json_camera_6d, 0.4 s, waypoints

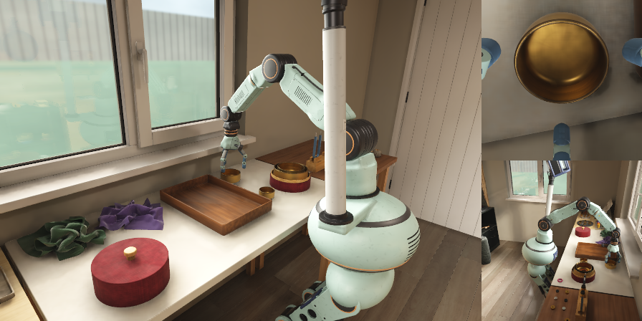R -48 25 1473, -2 95 33, -100 -2 -1, 110, tips 0 -63 147, 54 32 147, -54 31 147. Base. Camera 586, 2 -94 -33
{"arm": {"position": [-0.048, 0.025, 1.473], "rotation": [0.001, 0.325, -0.946, -1.000, -0.018, -0.007], "gripper": 0.110, "thumb": [0.000, -0.063, 0.147], "index": [0.054, 0.032, 0.147], "middle": [-0.054, 0.031, 0.147]}, "base": [0.000, 0.000, 0.000]}

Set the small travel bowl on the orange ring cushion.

{"arm": {"position": [-0.049, 0.052, 1.483], "rotation": [0.001, 0.326, -0.946, -1.000, -0.018, -0.008], "gripper": 0.110, "thumb": [0.000, -0.063, 0.147], "index": [0.054, 0.032, 0.147], "middle": [-0.055, 0.032, 0.147]}, "base": [0.000, 0.000, 0.000]}
